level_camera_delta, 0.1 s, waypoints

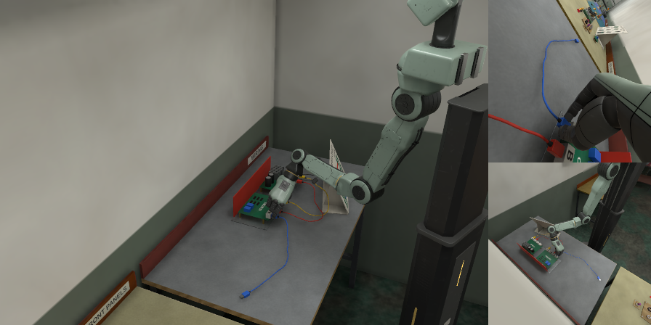R 123 1161 1682, -30 94 15, -46 0 -89, 3, tips 21 40 148, 22 69 150, 8 54 76, -13 52 67. Base. Camera 1221, 0 48 88, 100 1 0

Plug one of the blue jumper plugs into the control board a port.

R498502503501500501499t501499500i501501500m500499500r500500500 B500500500
